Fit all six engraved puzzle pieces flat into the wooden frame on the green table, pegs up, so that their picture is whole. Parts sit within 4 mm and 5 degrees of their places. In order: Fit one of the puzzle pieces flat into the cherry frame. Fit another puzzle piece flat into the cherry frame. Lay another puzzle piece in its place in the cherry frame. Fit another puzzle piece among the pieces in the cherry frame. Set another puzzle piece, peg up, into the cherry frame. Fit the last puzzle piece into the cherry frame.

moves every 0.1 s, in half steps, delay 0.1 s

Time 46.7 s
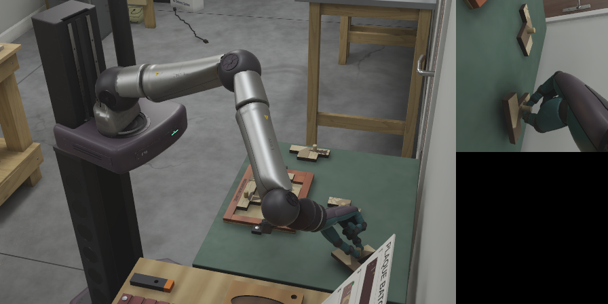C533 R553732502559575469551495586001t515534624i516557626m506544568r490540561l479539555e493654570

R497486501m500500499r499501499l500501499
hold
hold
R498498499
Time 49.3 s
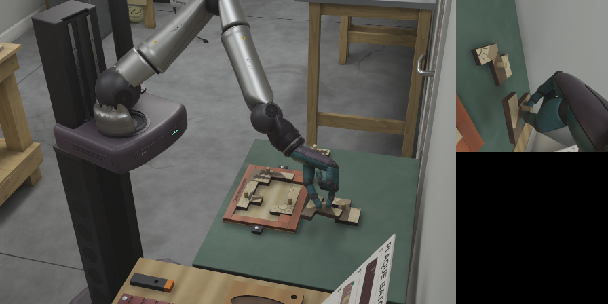C533 R537722534497575434599494488001t515534624i516557626m507544566r490541559l479540554e482632634

R479500542500546500500
R479498542500546500500
R479498542500546500500
R480498540500548500500
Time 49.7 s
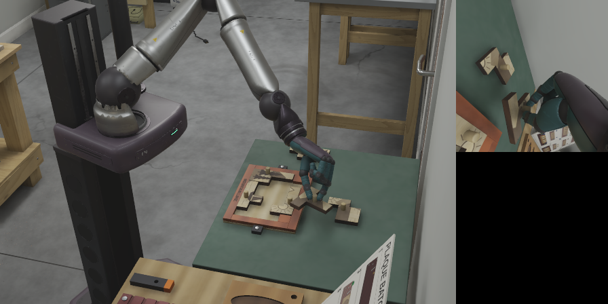C533 R534722541479575438592494462001t515534624i516557626m507544566r490541559l479540554e478634643

R480500540499548502500
R480500540499546502500
R480498540500546500500
R476498538500546500500
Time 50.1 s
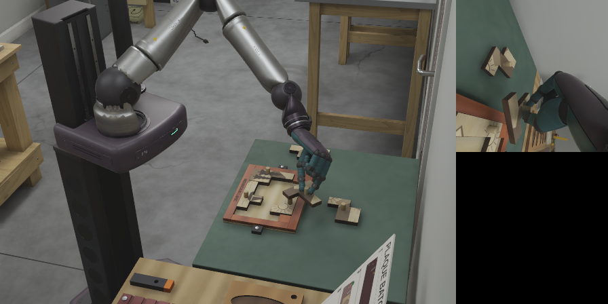C533 R530722547464575445580494440001t515534624i516557626m507544566r490541559l479540554e477636648

R476498538500546500500
R476498538500546500500
R479498537500546500500
R479498537500548500500
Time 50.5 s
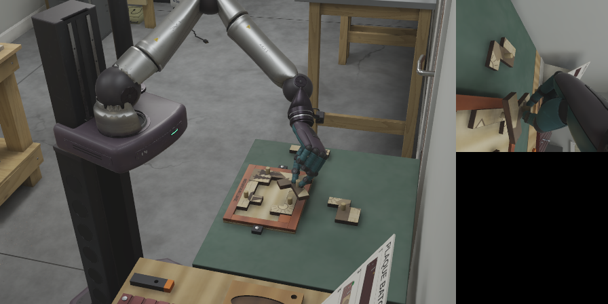C533 R526722555450575457560494420001t515534624i516557626m507544566r490541559l479540554e477639650

R477500536500548500500
R477506536500546500500
R476514534502544501500
R479524531502540501500
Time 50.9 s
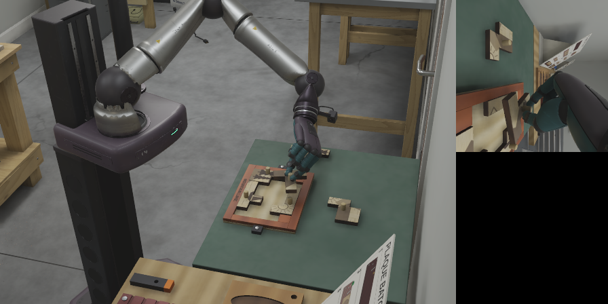C533 R522723563440575474533494406001t515534624i516557626m507544566r490541559l479540554e479643650

R483534526500532500500
R487536519500524500500t502507499r500501499
R490528509
R495518502
